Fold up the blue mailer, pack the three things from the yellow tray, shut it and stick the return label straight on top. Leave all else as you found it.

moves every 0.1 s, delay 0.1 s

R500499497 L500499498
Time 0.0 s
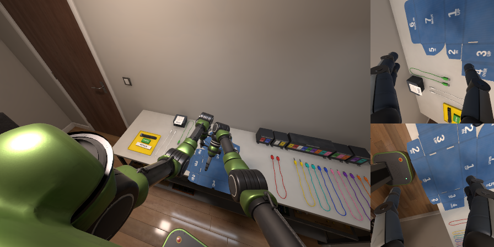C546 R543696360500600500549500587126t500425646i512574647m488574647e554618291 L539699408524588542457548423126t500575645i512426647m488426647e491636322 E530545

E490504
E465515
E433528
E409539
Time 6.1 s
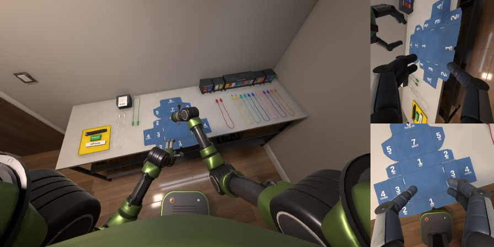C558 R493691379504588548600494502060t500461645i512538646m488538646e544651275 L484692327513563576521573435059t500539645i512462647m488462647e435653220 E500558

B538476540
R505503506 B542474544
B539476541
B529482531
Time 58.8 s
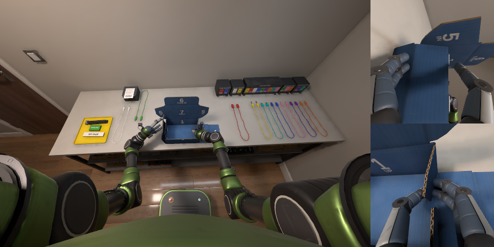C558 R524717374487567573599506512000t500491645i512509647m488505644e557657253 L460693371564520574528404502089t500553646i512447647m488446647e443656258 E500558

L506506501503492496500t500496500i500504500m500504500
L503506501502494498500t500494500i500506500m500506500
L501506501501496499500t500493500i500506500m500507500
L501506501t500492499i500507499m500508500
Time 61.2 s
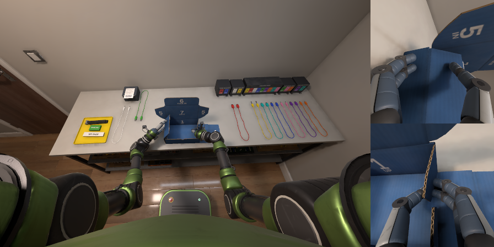C558 R525718374487568572599506512000t500491645i512509647m488505644e557657253 L463701373555526580540409502067t500544646i512460646m488460647e444656258 E500558

Lt500499500
Lt500498500
Lt500497500
R499500498503500500500 L500498499500500498500t500500499i500497500m500497500
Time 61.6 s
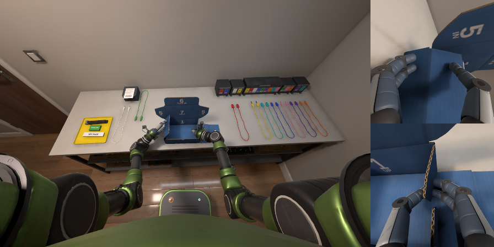C558 R524717374488568572599506511000t500491645i512509647m488505644e557657253 L463701373555526580540409502066t500544646i512460646m488460647e444656258 E500558

R499501497505499500500 L498495499500499495500
R499502496505499501500 L498496499t500499500i500501500m500502500
R500503496 L500500499500499501500t500495500i500505500m500506500
R500504496 L501503500500500505500t500490499i500509499m500510499
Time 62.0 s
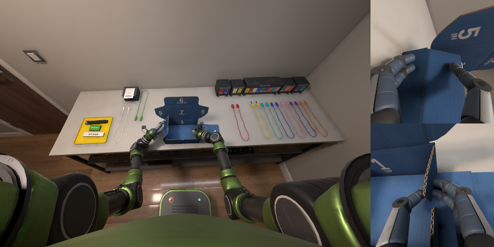C558 R524717374487566574599506512000t500491645i512509647m488505644e557657252 L463700372555524580537407502067t500543645i512459646m488458647e444656258 E500558

Rm500491496 L502503500t500487499i500510499m500511499
R500504497503500500500 Lt500492499i500505499m500506499
Lt500499500i500499500m500501500
Lt500503501i500496501m500498500
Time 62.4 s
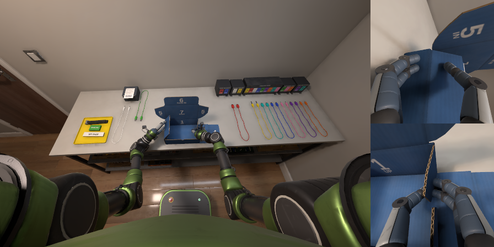C558 R524717374487566574599506512000t500491645i512509647m488505644e557657252 L463701373554526580541409502047t500532644i512468646m488466646e444656257 E500558

Lt500505501i500495501m500497500
Rt500517491i500488495m500489495 L502500499500501504500t500505501m500496501
R500504497502500500500 L506502500499501511500t500505500
R500505497t500518491 L508504500499501517500t500507500i500496500m500496500
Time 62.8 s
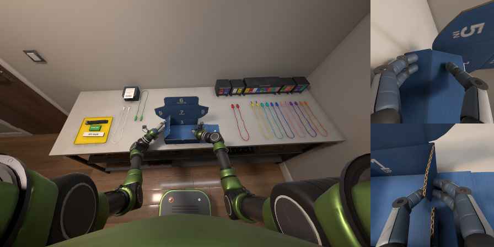C558 R524717374487566574599506512000t500491645i512509647m488505644e557657252 L464702373553529579545411502057t500537645i512463646m488463647e444656257 E500558

R499505497501500501500 L508504500499500516500t500506500i500497500
L505502500500500510500t500505500
hold
L501500499
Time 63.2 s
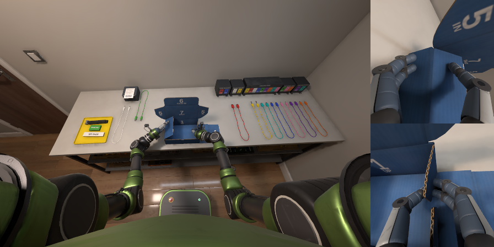C558 R524718374487567573599506512000t500492645i512509647m488505644e557657253 L465703373549537579557418503065t500543645i512461646m488460646e445657254 E500558

hold
Lt500500501
R500500499500500500500 Lt500499501
hold
Lt500498500
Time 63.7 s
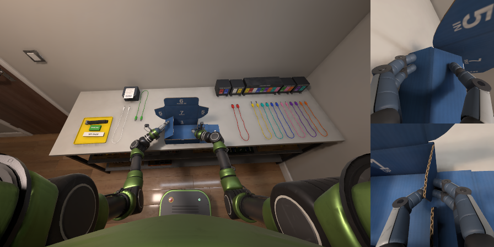C558 R524718374487568572599506512000t500492645i512509647m488505644e557657253 L465703373549537579557418503066t500543646i512461646m488460646e445657254 E500558

R500500499
Lt500498500
Lt500497500
L500500500500500499500
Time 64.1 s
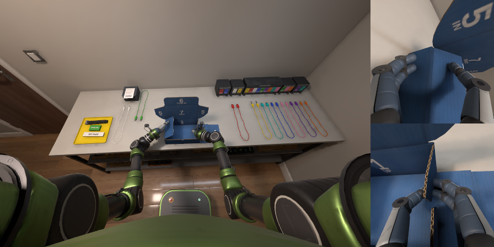C558 R524717374487568572599506512000t500492645i512509647m488505644e557657253 L465703373549537579557418503065t500543646i512461646m488460646e445657254 E500558

R500503497503500500500 L498499500500500496500
R500504496
R499505496502499500500 L501501500500500504500t500497499
R499506497 L505503500500500513500t500498499i500501500m500501500
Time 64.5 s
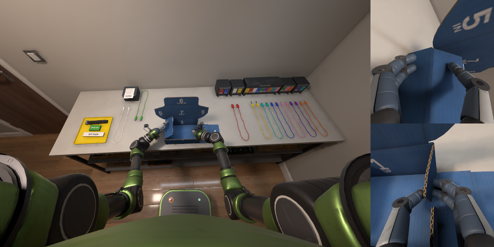C558 R524717374488567573599506512000t500492645i512509647m488505644e557657252 L465703373550535579555416503064t500542646i512461646m488460646e445656255 E500558

L508504501499500518500t500495499i500504500m500504500
R500505497501500501500 L508504501499500520500t500492500i500507500m500507500
L507503502499500521500t500489499i500509499m500509499
L507504502499500521500t500499500i500499500m500501500
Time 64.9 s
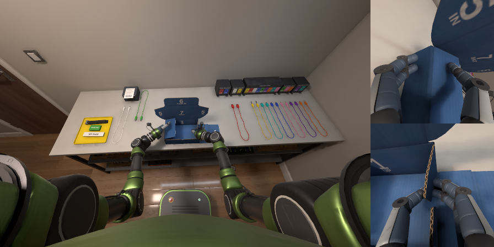C558 R524718374487568573599506512000t500492645i512509647m488505644e557657253 L467704374541546579571430503055t500537645i512465646m488464646e446657252 E500558

L506504503499500521500i500497500m500498500
L506503503499500519500t500504501m500497501
hold
Rt500517491m500488494 L502500500500500506500t500502501m500499500
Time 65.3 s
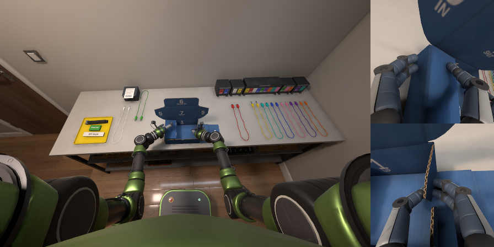C558 R524718374487568572599506512000t500492645i512509647m488505644e557657253 L469706375529555578586449504056t500538645i512464646m488464647e447657249 E500558

hold
hold
hold
L502503499499500508500t500499500i500501500m500501500
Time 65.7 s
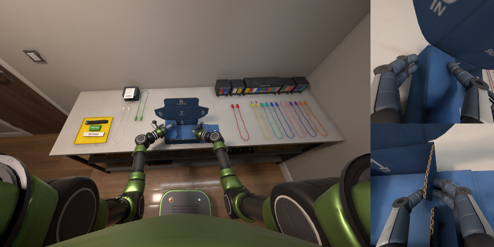C558 R524718374487568572599506512000t500492645i512509647m488505644e557657253 L469706375527556578587452504058t500539646i512464646m488463647e447657249 E500558

L503505500499500515500t500494499i500504500m500504500
L504506500499500520500m500505500
L504506500499500520500t500494499i500505499m500505499
L502506499499500518500t500495500i500505500m500505500
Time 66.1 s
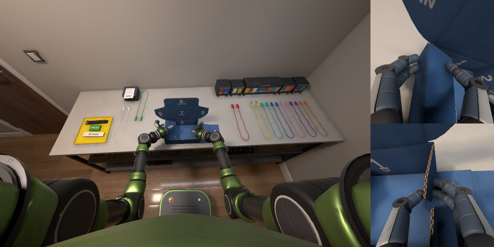C558 R524718374487568572599506512000t500492645i512509647m488505644e557657253 L470708375517561577595468505050t500534645i512467646m488467647e447657248 E500558

L501506499500500516500t500495500i500504500m500504500
L500506500500500514500t500496500i500504500m500504500
L499506500501500512500t500496500i500504500m500504500
L498505499501500509500t500496500i500504500m500504500
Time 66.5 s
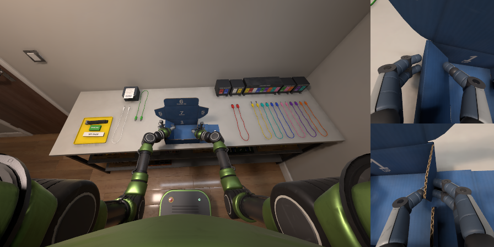C558 R524718374487568572599506512000t500492645i512509647m488505644e557657253 L470710375504563577599488505039t500529645i512472646m488472646e447657247 E500558

L497504499502500507500t500496500i500504500m500504500
L497503499503500506500t500496500i500504500m500504500
L497503499503500505500t500495499i500504499m500505499
L497503499503500503500t500494499i500505499m500505499
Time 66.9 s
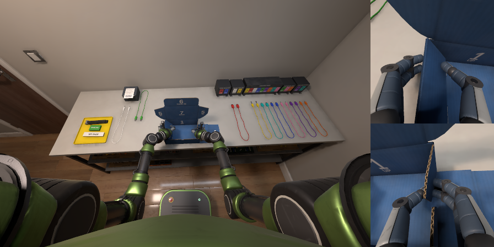C558 R524718374487568572599506512000t500492645i512509647m488505644e557657253 L469711375499561579600495504032t500526645i512476646m488476646e447657246 E500558

L497502499503500502500t500493498i500505499m500505499
L496501499t500493498i500505499m500505499
L496500500502499501500t500492498i500505499m500505499
L496500500t500491498i500505499m500505499
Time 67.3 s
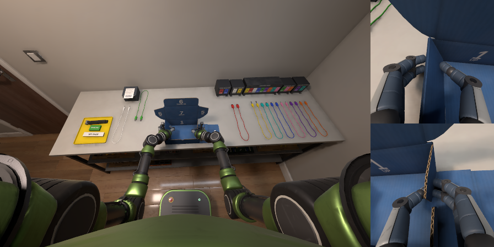C558 R524718374487568572599506512000t500492645i512508647m488505644e557657253 L468712374498559581600498504024t500523644i512481645m488481645e447657245 E500558

L497499500502500500500t500491498i500505499m500504499
Ri500490496m500487494 L497499500t500491497i500505499m500504499
L497499500501500501500t500490497i500505499m500505499
Lt500489497i500506499m500506499
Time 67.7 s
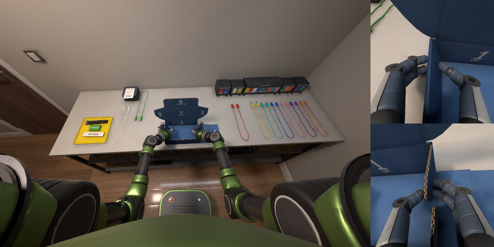C558 R524718374487568572599506512000t500492645i512508647m488505644e557657253 L467712374497558582600498505019t500520644i512484645m488483645e447657245 E500558

L497499501t500488497i500506499
L497499501501500501500t500487496i500507498m500506498
Lt500486495i500508497m500507498
L498499501500500501500t500485494i500509497m500508498
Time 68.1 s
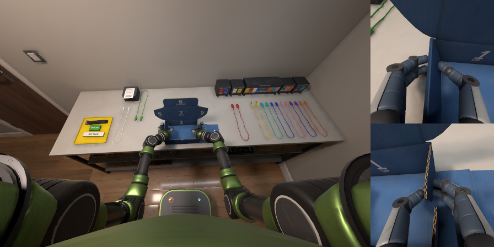C558 R524718374487568572599506512000t500492645i512508647m488505644e557657253 L466712374496558582600500505017t500519644i512485645m488485645e447657245 E500558

Lt500484494i500510497m500508498
Lt500483493m500509497
Lt500482493i500511496m500509497
Li500512496m500510497
